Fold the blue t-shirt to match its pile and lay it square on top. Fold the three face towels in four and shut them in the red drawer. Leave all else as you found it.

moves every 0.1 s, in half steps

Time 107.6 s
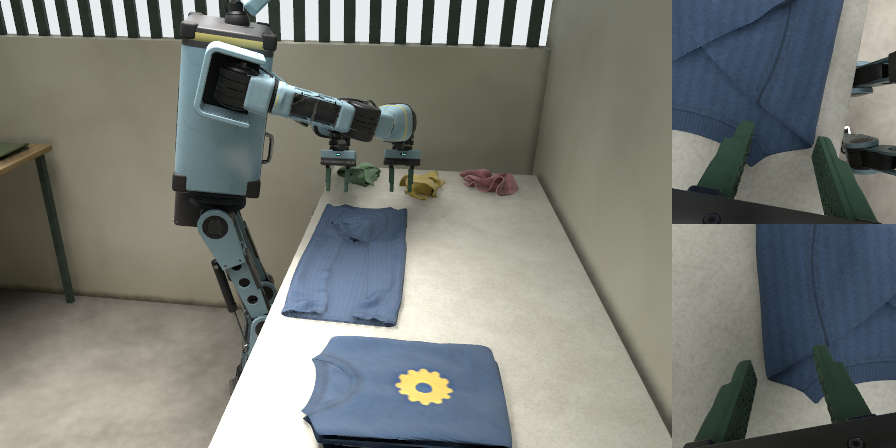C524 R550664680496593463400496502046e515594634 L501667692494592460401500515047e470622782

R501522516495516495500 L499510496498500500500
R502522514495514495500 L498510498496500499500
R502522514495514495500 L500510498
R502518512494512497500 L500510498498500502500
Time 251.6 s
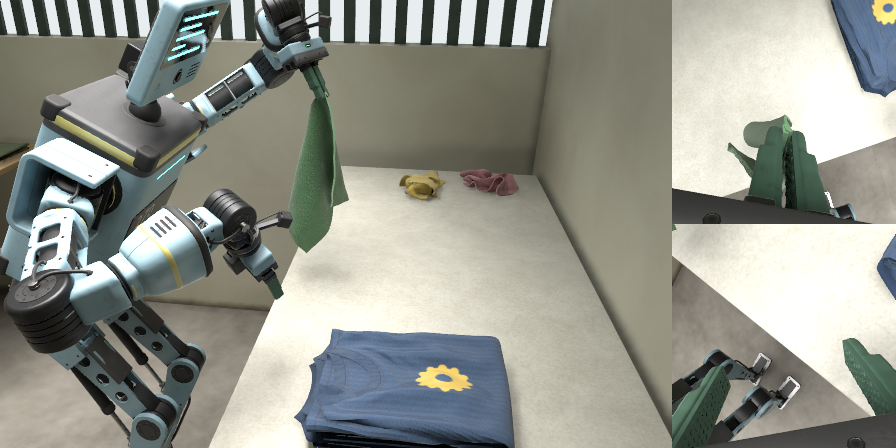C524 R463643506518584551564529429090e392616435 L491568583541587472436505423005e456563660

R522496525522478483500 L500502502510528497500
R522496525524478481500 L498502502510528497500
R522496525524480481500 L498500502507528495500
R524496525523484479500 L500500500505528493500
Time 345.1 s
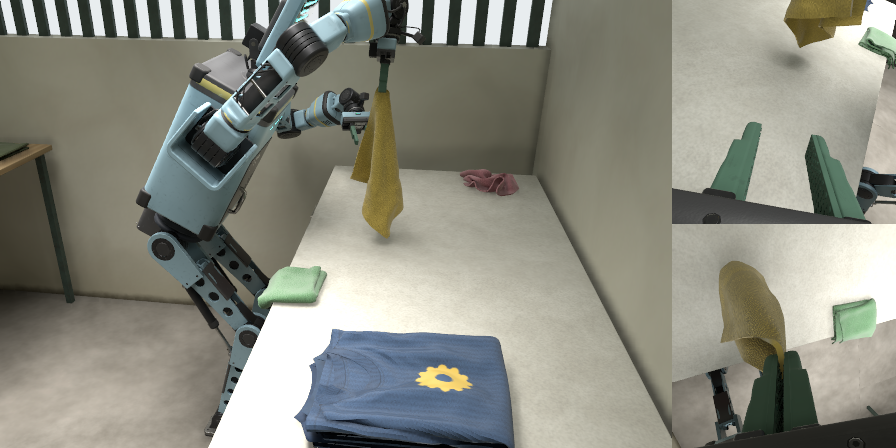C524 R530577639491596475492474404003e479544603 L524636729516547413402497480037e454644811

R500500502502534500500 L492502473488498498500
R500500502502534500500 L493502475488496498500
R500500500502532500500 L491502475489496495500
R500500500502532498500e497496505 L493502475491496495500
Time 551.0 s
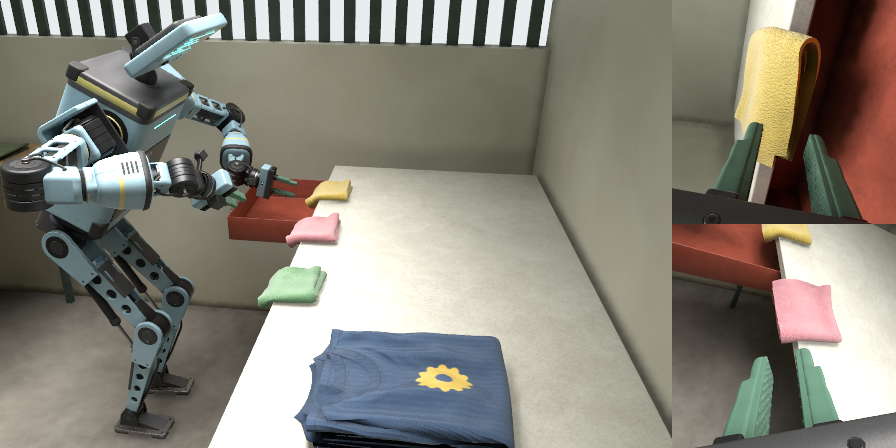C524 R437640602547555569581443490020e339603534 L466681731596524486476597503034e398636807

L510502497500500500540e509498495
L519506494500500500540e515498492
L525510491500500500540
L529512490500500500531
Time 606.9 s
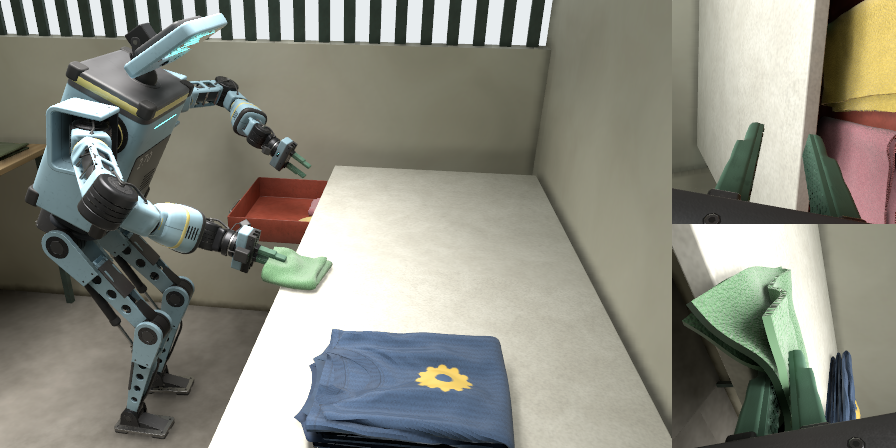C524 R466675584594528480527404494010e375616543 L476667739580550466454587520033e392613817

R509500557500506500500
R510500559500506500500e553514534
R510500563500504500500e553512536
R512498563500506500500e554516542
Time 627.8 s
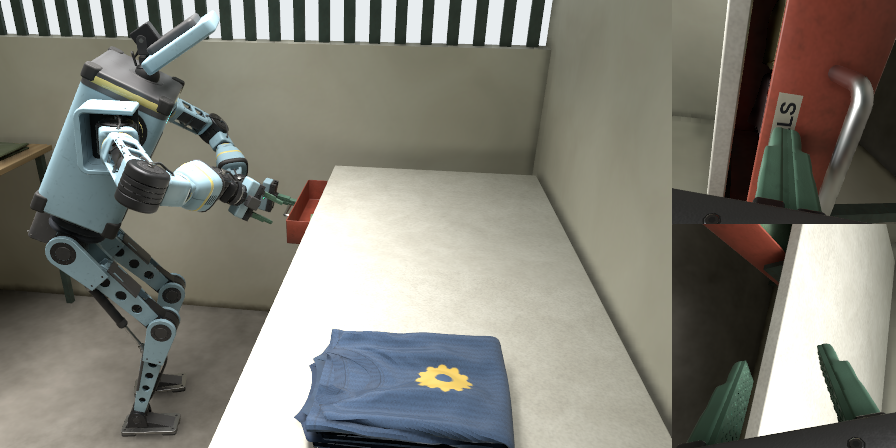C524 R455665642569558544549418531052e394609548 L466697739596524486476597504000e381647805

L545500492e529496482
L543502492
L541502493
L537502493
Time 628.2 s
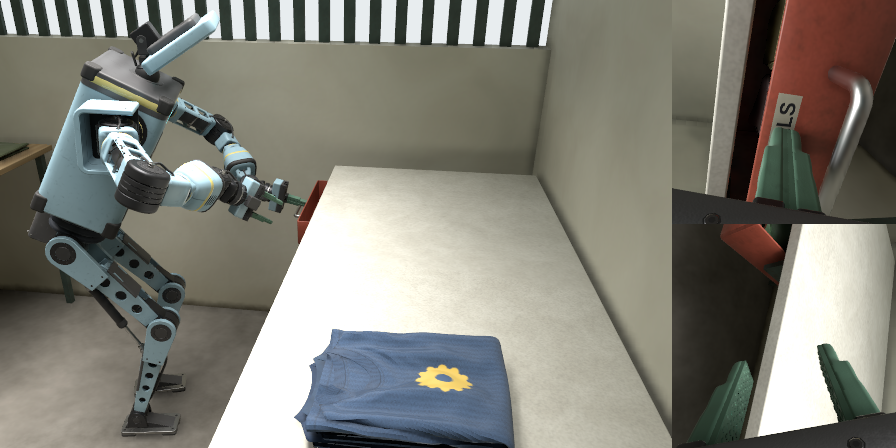C524 R455665641569558544549418531052e394609548 L476697738596524485476597504000e386646801

L535500495
L533500494
L531500494
L529500494
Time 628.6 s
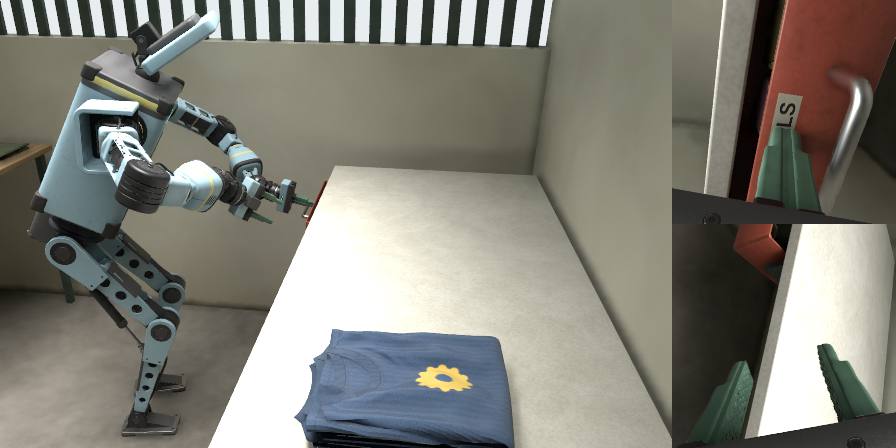C524 R455665642569558544549418531052e394609548 L483697737596524485476597503000e390647798

L525500495
L523500495
L523500495
L523500495e516494488
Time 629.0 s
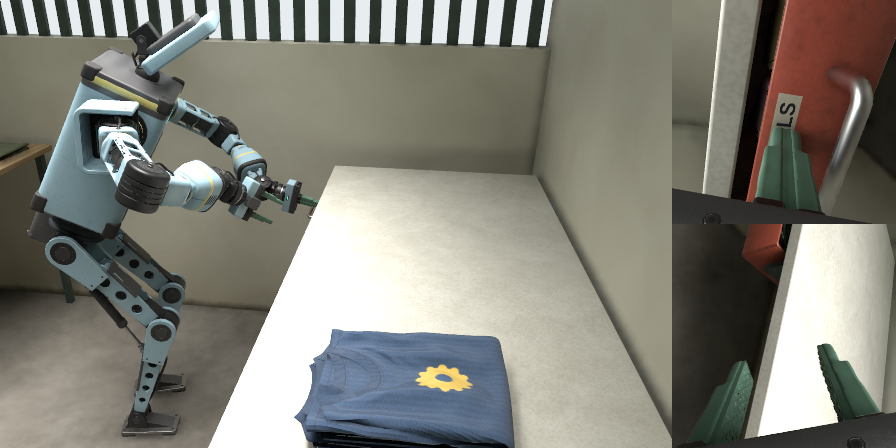C524 R455665642569558544549418531052e394609548 L487697736596524486476597503000e392647795

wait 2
L502500498
L502500500
hold
L506500499
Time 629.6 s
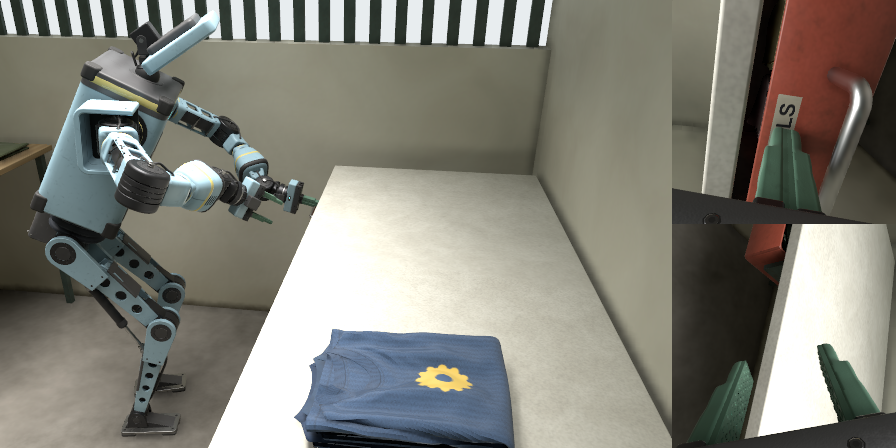C524 R455665642569558544549418531052e393609548 L489697736596524485476597503000e394646794

L510502499
L512502498
L512502498
hold
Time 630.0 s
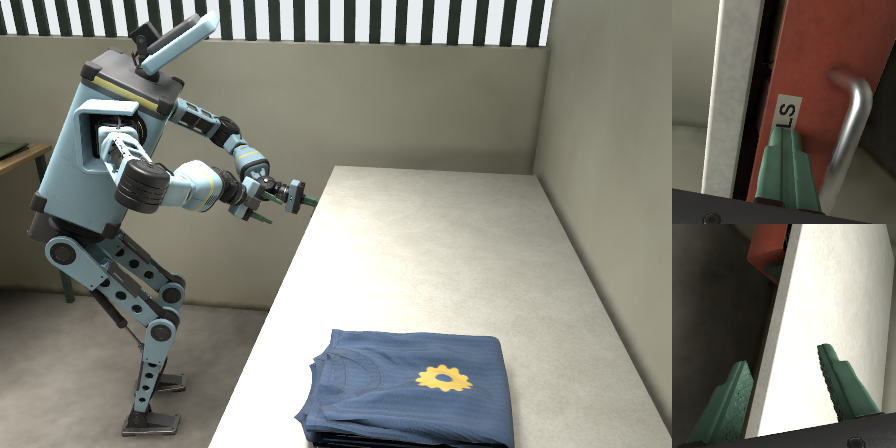C524 R455665642569557544549418531052e394609548 L491697735596524486477597503000e394647793

hold
L508502499
hold
L506500499
L496500501
L481498504
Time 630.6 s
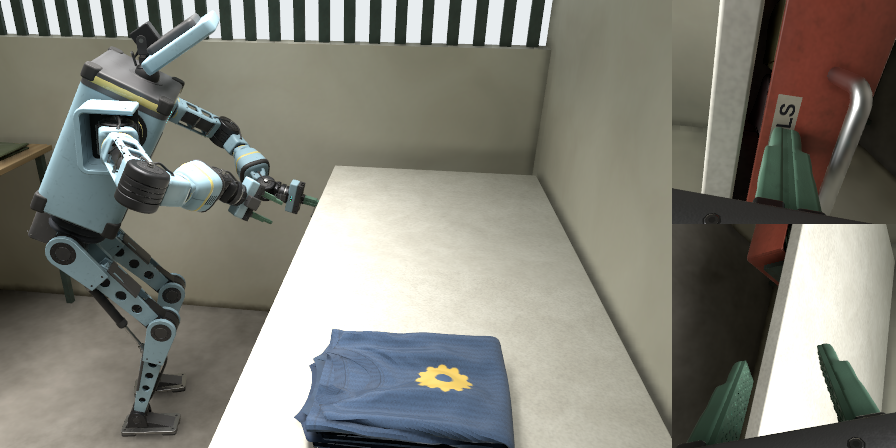C524 R455665641569558544549418531052e393609548 L491697735596524486477597503000e394646794

L463494507
L450490510
L446486509e478488531
L451482508
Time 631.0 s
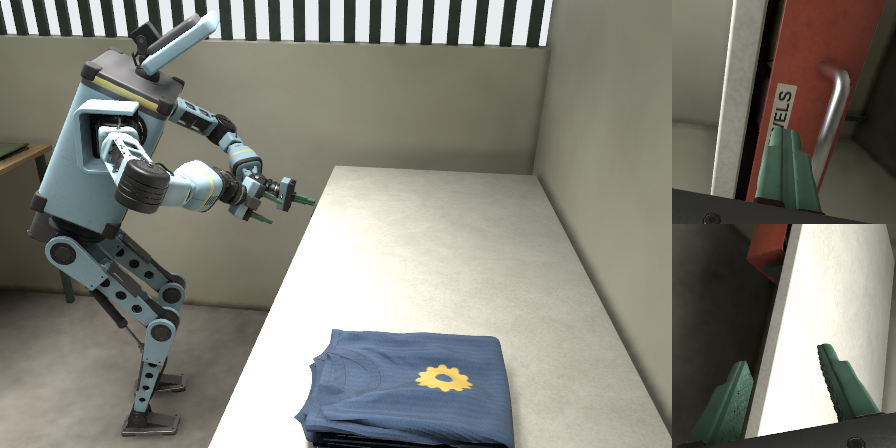C524 R455665642569558544549418531052e393609548 L481695737596524485476597504000e389645800

L461482507
L471488506
L485492504
hold
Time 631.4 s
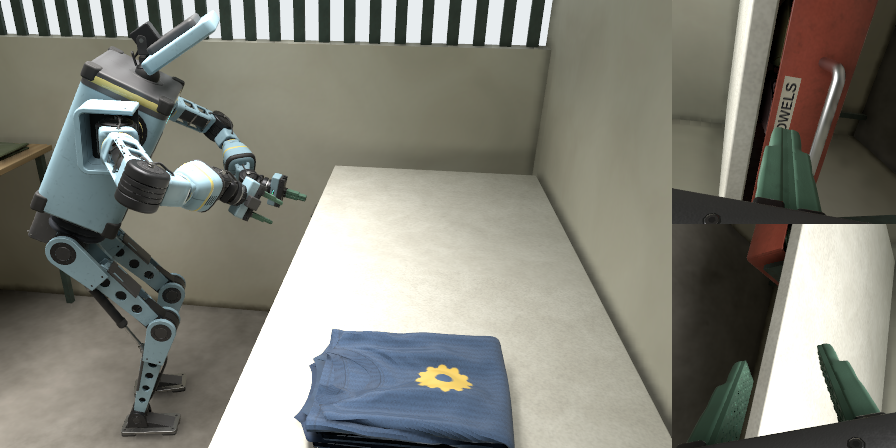C524 R455665641569558544549418531052e393609548 L474692738596524485476597504000e386644804

L500500500
hold
L498500502500500500540
L489492505500500502540
L476484511499500504540
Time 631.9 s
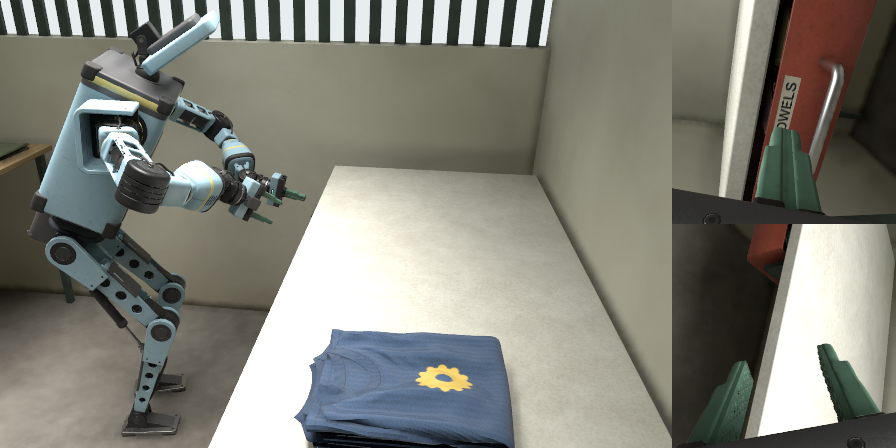C524 R455665641569558544549418531052e394609548 L473691738596525485476597504000e385643805

L466476516501500504540
L457472521501500506540
L449466523501500506540
L444462525501500506540e467462540
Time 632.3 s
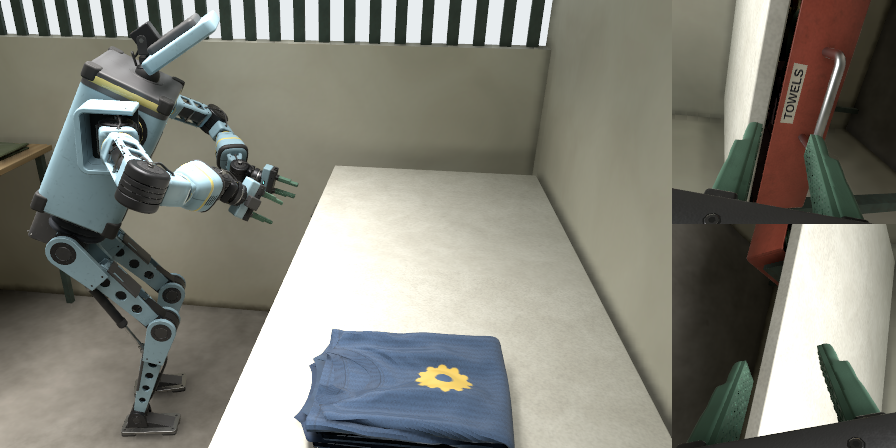C524 R455665642569558544549418531052e394609548 L464685743595529485472596504042e379638812

L449462523501500506538
L455466520501500506500
L461474517501500506500
L472482512
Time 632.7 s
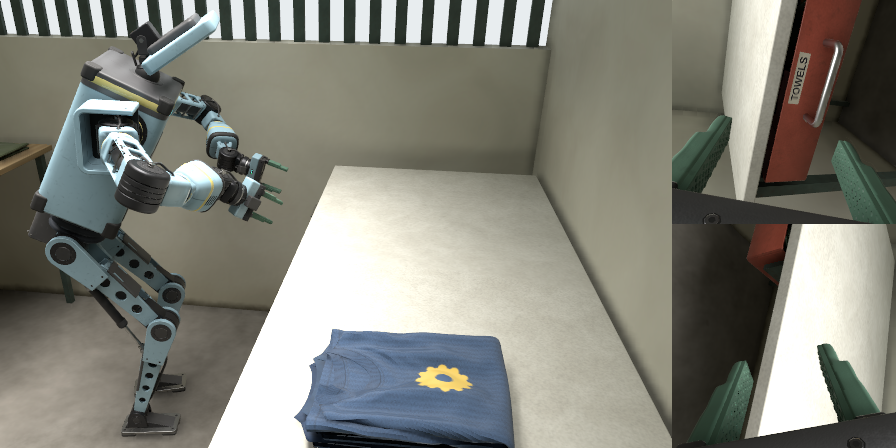C524 R455665641569558544549418531052e393609548 L454678746593533485468594505080e372631819

L485490508500498502500
hold
L500500500500500500500
hold
E498499
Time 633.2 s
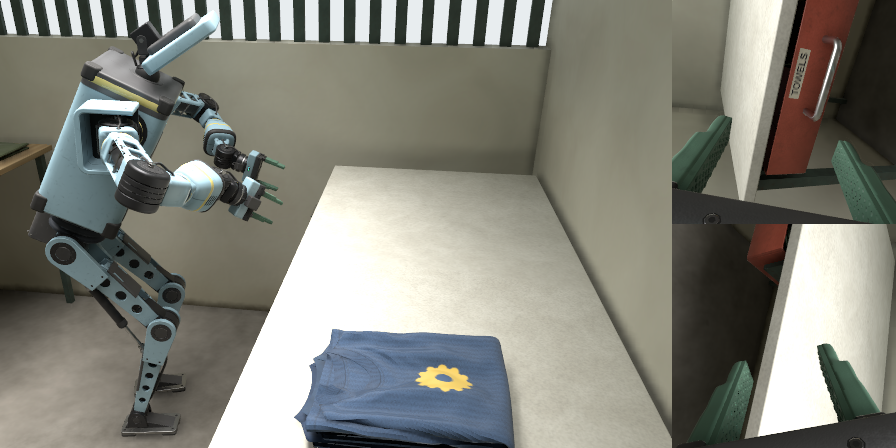C524 R455665641569558544549418531052e393609548 L451676748593534486466594505080e370630820

E483491
E455477
E420460
E390446
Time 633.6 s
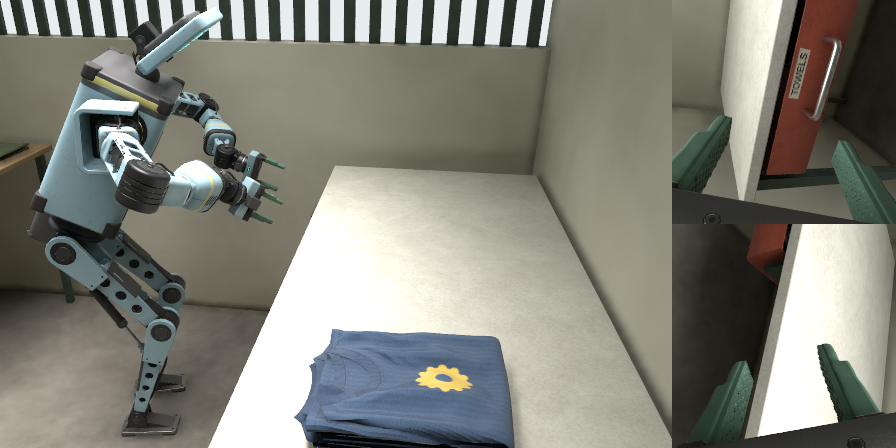C524 R455665641569558544549418531052e394609548 L451676748593534486466594505080e370630820

E372437
E369434
E380440
E406453
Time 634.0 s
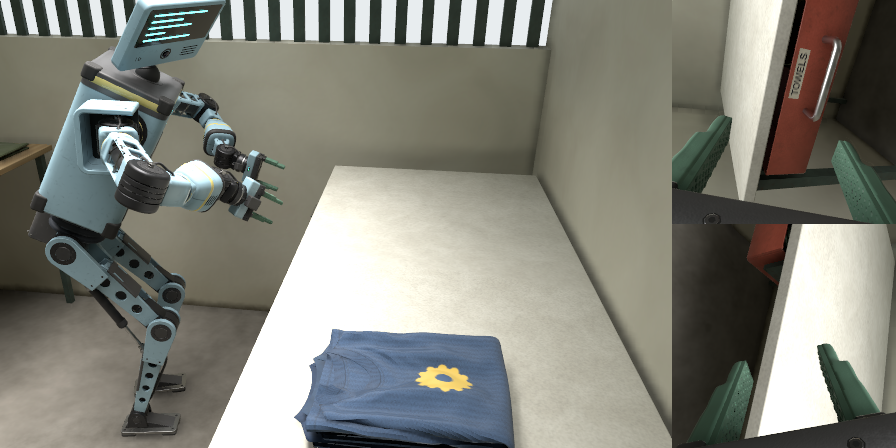C524 R455665641569558544549418531052e394609548 L451676748593534486466594505080e370630820

E441471
hold
hold
hold
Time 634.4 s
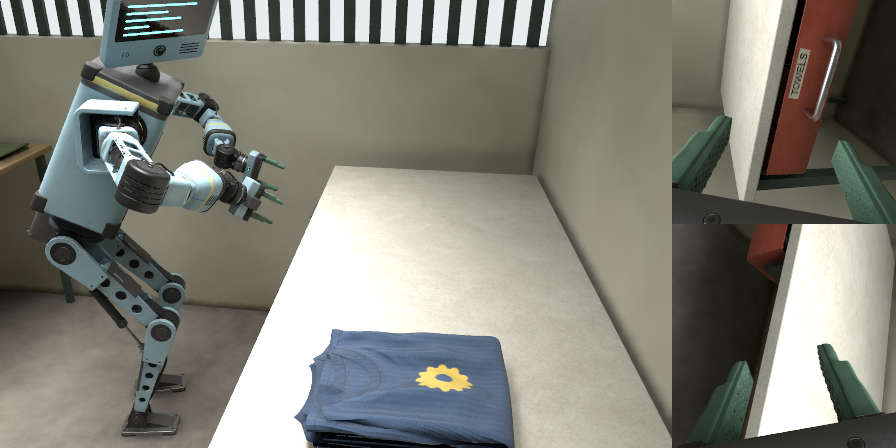C524 R455665641569558544549418531052e394609548 L451676748593534486466594505080e370630820

hold
hold
hold
hold
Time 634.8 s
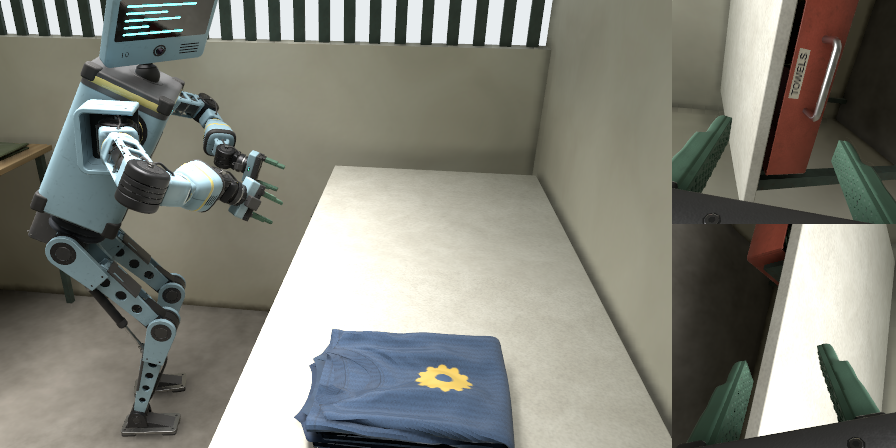C524 R455665641569558544549418531052e394609548 L451676748593534486466594505080e370630820

hold
hold
hold
hold
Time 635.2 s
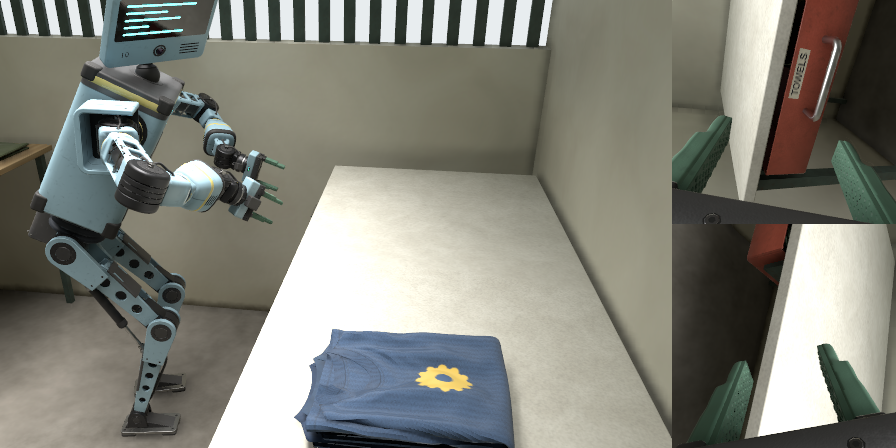C524 R455665641569558544549418531052e394609548 L451676748593534486466594505080e370630820

done
